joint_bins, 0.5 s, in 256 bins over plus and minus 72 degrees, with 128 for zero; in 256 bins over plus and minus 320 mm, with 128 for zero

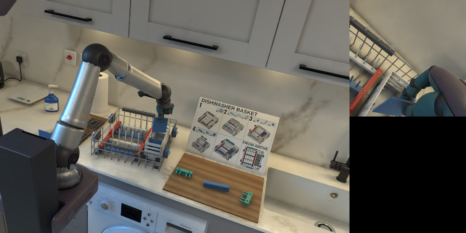R joints 9 29 -21 93 58 37 -75, 603 -161 184, 5 0 -100, 99 16 5, 0, tips 11 41 124, 22 51 124, 10 55 126, -10 43 56, -22 42 51. Torso joints 784. Base. Camera -634 -571 900, 85 23 -47, 33 -94 13

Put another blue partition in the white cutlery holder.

129 129 129 129 130 127 125 1 129 128 128 128 128 128 128 127 127 128 128 128 128 128 128 128 128 128 128
